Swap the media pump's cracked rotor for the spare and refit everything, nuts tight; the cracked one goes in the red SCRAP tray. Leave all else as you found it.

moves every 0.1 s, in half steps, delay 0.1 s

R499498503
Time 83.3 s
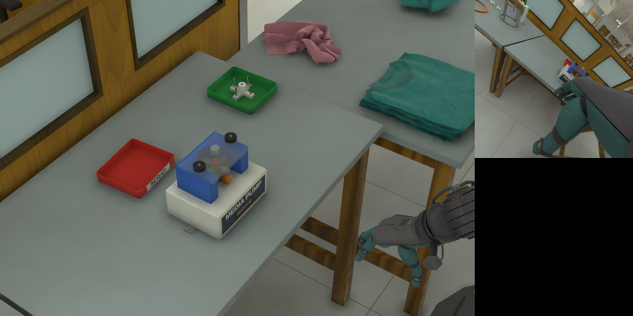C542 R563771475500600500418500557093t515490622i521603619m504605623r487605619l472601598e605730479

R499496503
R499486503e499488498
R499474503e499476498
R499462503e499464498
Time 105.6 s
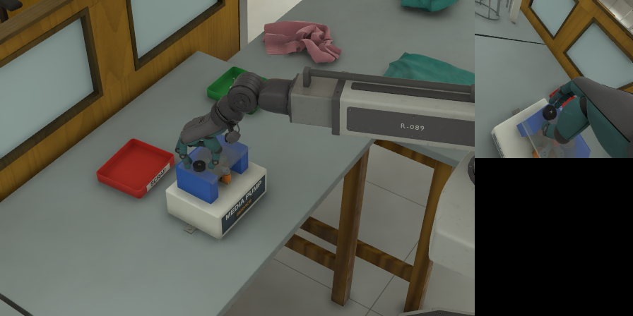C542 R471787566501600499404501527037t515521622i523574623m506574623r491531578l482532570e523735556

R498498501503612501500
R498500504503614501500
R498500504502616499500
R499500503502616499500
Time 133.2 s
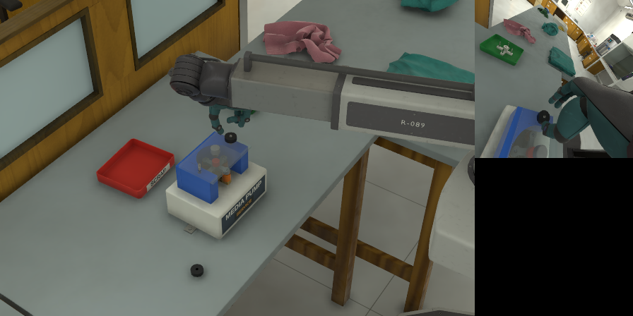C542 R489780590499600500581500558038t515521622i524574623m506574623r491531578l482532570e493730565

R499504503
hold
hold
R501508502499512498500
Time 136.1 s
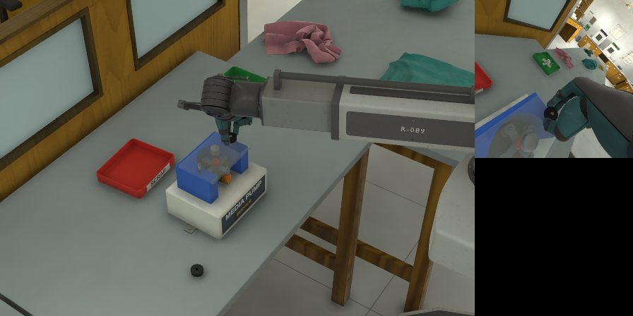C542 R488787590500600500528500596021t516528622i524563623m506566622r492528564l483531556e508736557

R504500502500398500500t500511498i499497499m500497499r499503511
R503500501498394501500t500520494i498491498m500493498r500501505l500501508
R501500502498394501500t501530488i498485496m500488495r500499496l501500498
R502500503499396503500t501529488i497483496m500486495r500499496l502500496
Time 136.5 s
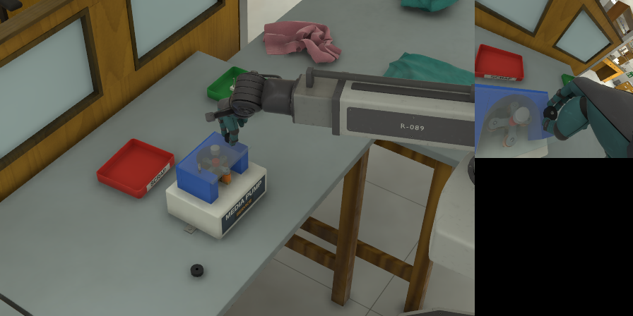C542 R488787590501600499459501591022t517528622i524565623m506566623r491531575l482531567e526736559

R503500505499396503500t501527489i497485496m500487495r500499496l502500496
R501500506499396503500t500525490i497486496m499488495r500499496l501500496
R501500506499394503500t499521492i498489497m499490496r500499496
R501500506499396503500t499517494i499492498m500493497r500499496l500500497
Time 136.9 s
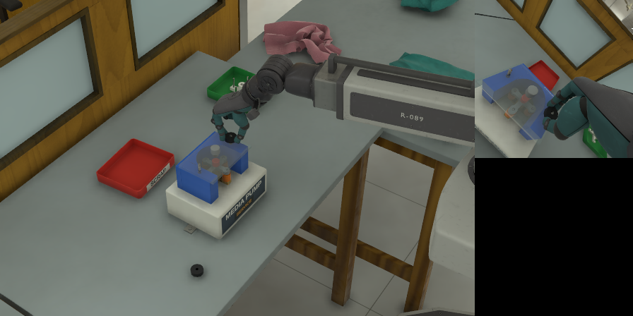C542 R488787590501600500406501535021t517529622i524563623m506566622r492529571l483531562e537735572

R500500507499396503500t498514496i499494499m500495499r500499496l500500497
R500500507498394501500t498512497i499495499m500496499r500500496
R500500507498394501500t498511497i499496499
R500500507498394501500t498510497i499496499m500497499r500501498l501500500
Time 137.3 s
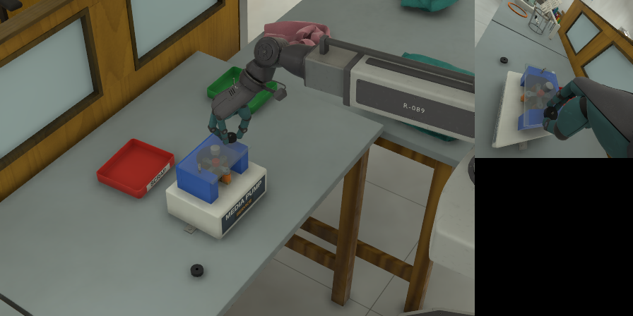C542 R489787590500600501409501458022t516528622i524563623m506566623r492528566l483531558e533736591

R499500505497394499500t498508497i499497499l501500502
R497500506499394498500
R496500505499394498500t498511497i499495499m500496499
R498500504499400498500t499509498
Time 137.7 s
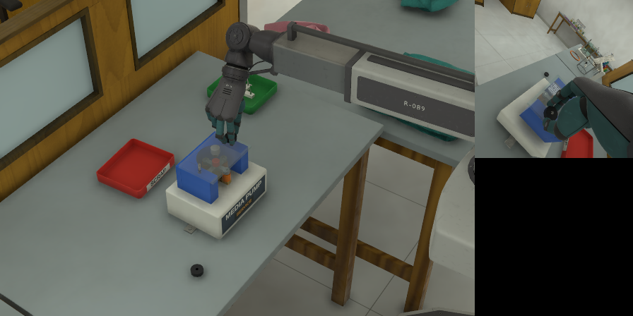C542 R489787590499600501468501405023t516528622i524565623m506567623r492529565l483531558e515736603

R498500504499426498500t499503500i500498500m500499500r500500499l500500501
R497500502499456498500t500499500i500501500m500501500r500500499l500500499
R498500504499478498500r500500499
Rt499499500m500501500r500500499
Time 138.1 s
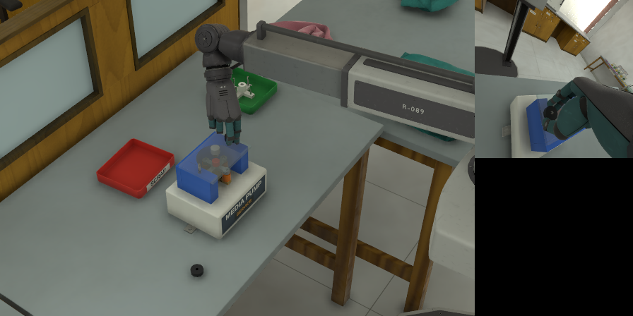C542 R489787590499600501523501403024t517527623i525566623m506567623r492529566l483531558e501736604

Rt500499500i500501500m500501500r499500500
Rt500497500i500502500m500503500r500500501l500500501
Rt500494500i499508500m500507500r500500503l500500502
Rt499495500i499509499m500505500r500501505l500501509
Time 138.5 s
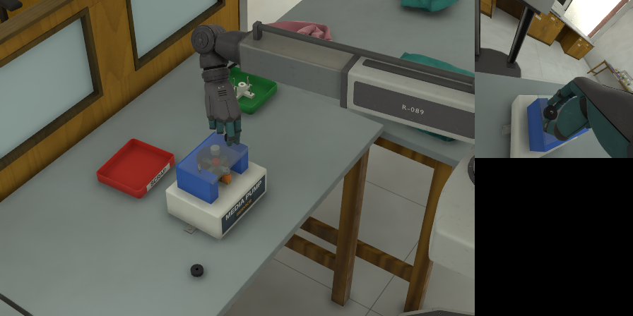C542 R489787590500600500526500404029t516525622i525568624m506570623r492529566l483531557e499736604

Rt499497500i499505499r499501506l500500506
Ri500501499l500501509
Ri500499500r500501503l500501506
R500500500500530500500i500499500r500501503l500501506
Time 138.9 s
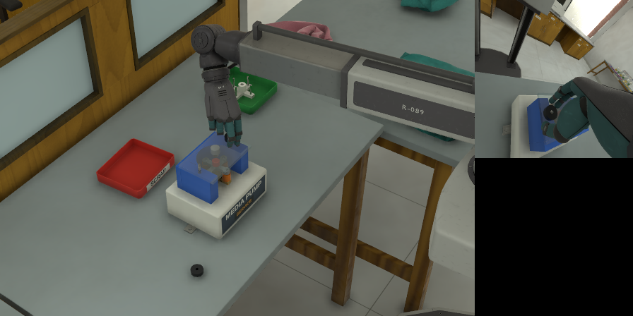C542 R489787590500600500526500403038t516521622i524575623m506574623r492530572l482531564e499736604

R500500500500578500500r500501503
R501500502500606500500r499501503
R502498503499616503500t500501500l500501502
R501498502499616503500r500500501
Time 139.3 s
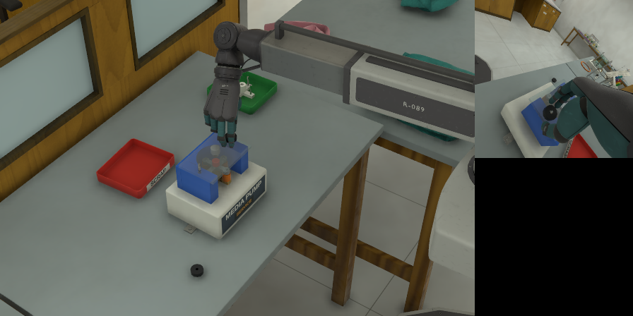C542 R488787590501600501467501405038t515521622i524574623m506574623r491531578l482532570e511736604

R501500502501616502500
R501500502501614502500
R501498502501614502500
R500498500501614502500
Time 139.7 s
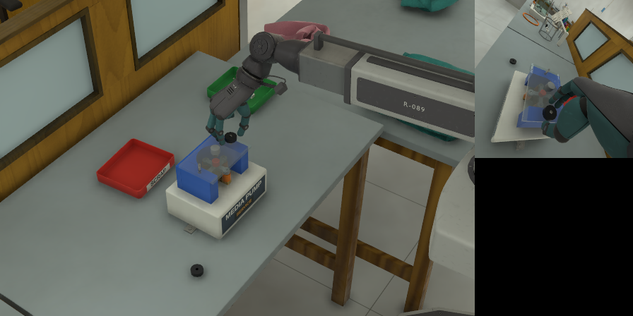C542 R489787590501600500406501465037t516522622i524574623m506574623r491532578l482532571e532736592

R500500500501610502500
R501500502503604501500
R499498503503604501500
R498498501503606501500
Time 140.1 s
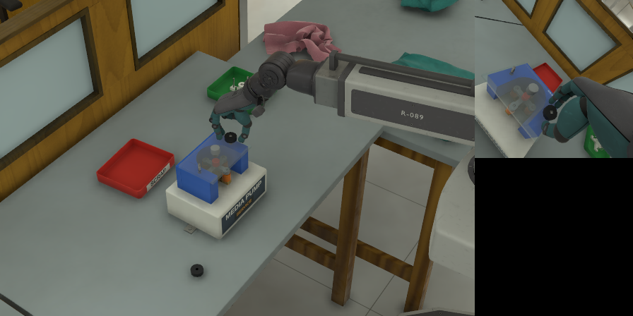C542 R489787590501600499411501545037t515522622i524574623m506574623r491532578l482532571e538735573

R498500501503608501500
R498500504503614501500
R498498504503616498500
R498498504503614498500
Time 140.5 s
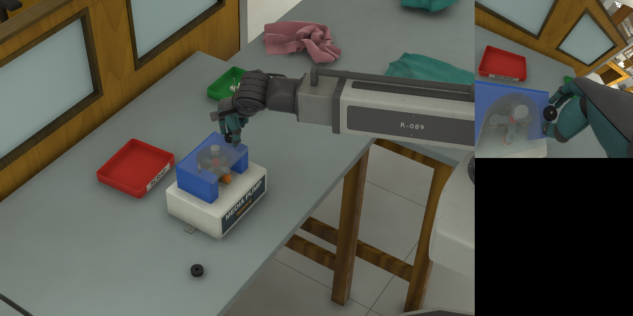C542 R489787590499600499473501596037t515522622i524574623m506574623r491532578l482532571e526736559

R498500504502616499500
R500500504499616498500
R499500503501614497500
R499500503500604496500t499503500i500498500m500497500
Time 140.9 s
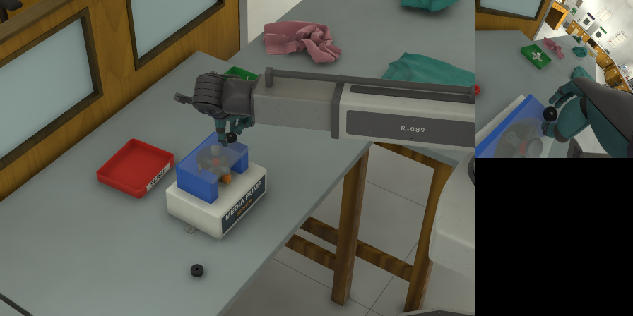C542 R489787590498600500557501582037t515522622i524574623m506574623r491532578l482532571e504736559

R499500503498574497500t499506500i500495500m500494500
R500498504499542498500
R502498503499518498500t500505500i500496500m501494500
R501500502t500501500i500496500m501495500
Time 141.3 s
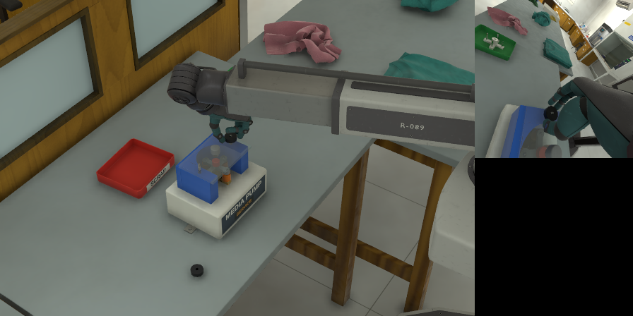C542 R489787591499600500589501546028t514526623i524569623m506569623r491532578l482532571e490736567

Ri500496500
Rt502514495i499495499m499493497r500499498l501500499
R499500503500486500500t504530488i498488497m499486494r500499496l501499496
R499500503500442500500t505536482i498485495m499482491l502499496
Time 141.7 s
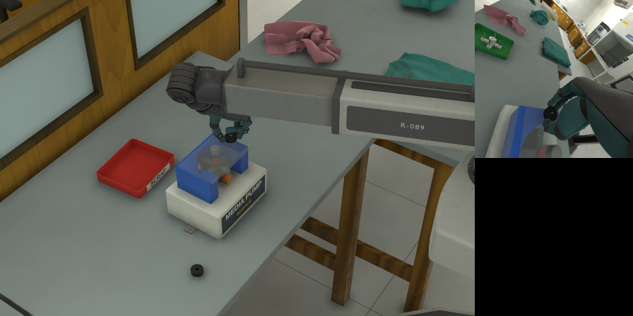C542 R489787590500600500588500547023t515528622i523565623m506566623r492531578l482532570e490736568

R501500502500402500500t503533485i498486496m499483492r500499496l502499496
R501498502501388502500t502529487i498487496m499484493r500499496l502500496
R502498503501386502500t501531486i498486496m499484493r500499496l501499496
R502498503500384500500t501529488i499487497m500485494r500499496l501499496
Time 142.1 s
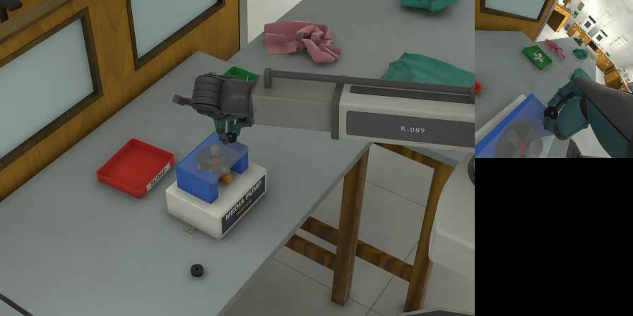C542 R488787590500600500536500593021t517529622i523565622m505565623r492530573l483531564e503736558

R502498503500386500500t500527489i499489497m500486495r500499496l501499496
R502500503499386503500t499525490i499491497m500488495r500499496
R502500503499386503500t499522492i498493498m500489496r500499496l500500498
R502498503499392503500t498519494i499494499m500491497r500499496l500501498
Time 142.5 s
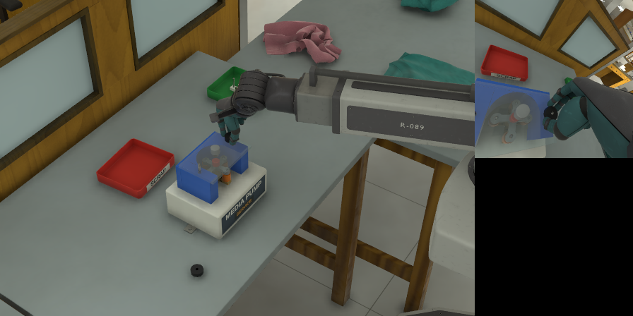C542 R488787590501600499451501587021t517529622i524565622m506566623r492529569l484530560e526735559

R501498506499396503500t498519493i499493498m500490496r500500496
R501498506499396503500i499492498l500501499
R501500506499396503500t497518493r500500497
R500500507497394502500t498520492i498491498m500488495r500500497
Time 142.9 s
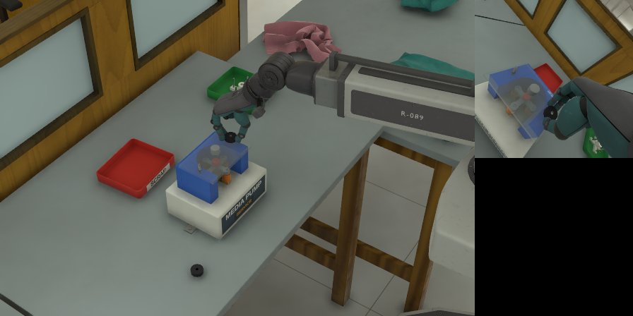C542 R489787590501600501403501524022t516529622i524566622m506566623r492528566l483531557e538735573

R499498505497388502500t498525490i498488497m500486494
R499498505497386502500t499528488i498487497m500484494
R499498505497386499500t499529488
R499500505497384499500t500528488
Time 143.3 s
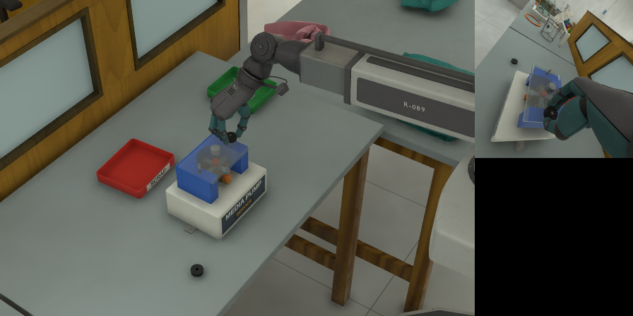C542 R489787590500600501417501444022t515529622i524565623m507566623r492528564l483531557e532736592

R499500505497384499500t500526489i498489497m498485494
R496500505497384499500t500523491i498491498m498487495l501500500
R496500505497386499500t499519493i499492498m499489496
R496498505499414498500t499508498i500497500m501496499r500500499l501500500
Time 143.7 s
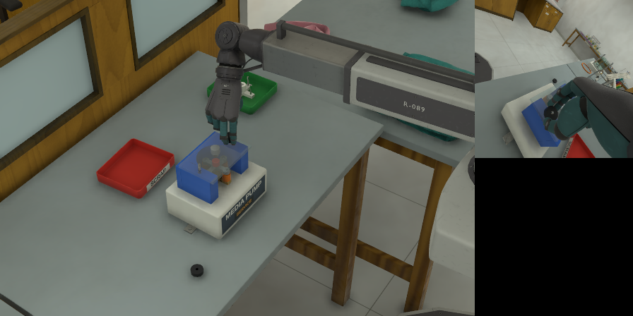C542 R489787590499600501491501400022t515529622i524565623m506567623r492528564l483531557e512736604

R497498502498448497500t499500500i500499500m501500500r500500501l500500501
R497500502499474498500t500499500i499500500m501500500r500500501
Rm500501500r499500500
Rt499499500i500500499r500500499
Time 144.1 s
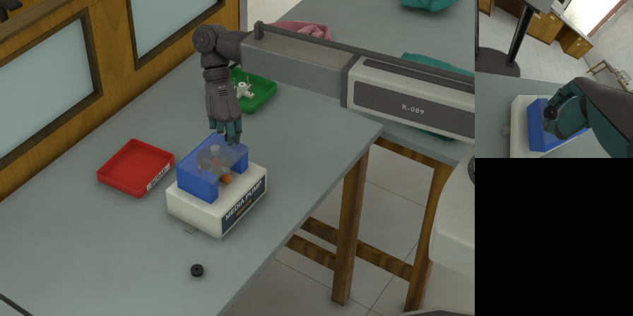C542 R489787590499600500526501403025t516527622i524567623m507568624r492528565l483531557e500736604

R499500503499500498500t499498500i500502500m500502500
Rt499494499i500506499m500506499r500500502l500500502
Rt499494499i500508500r499501506l500500506
Rt500496500i500505500m499503499l500499507
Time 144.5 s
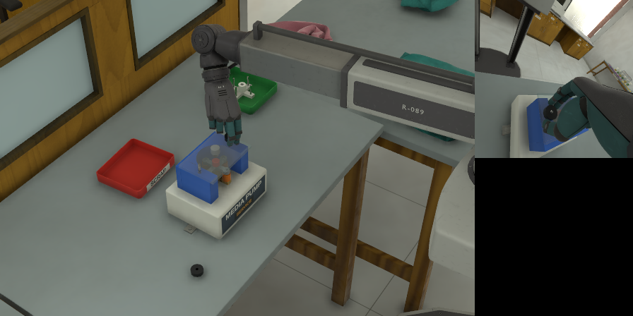C542 R489787590499600500526500403033t515524622i524571623m507572623r492528566l483531558e500736604

R501500502500526500500i500501500r499502509l500501508
R500500500500572500500l500501504
R501498502500604500500r500502504l500501503
R501498502500614500500r500501502l500501502
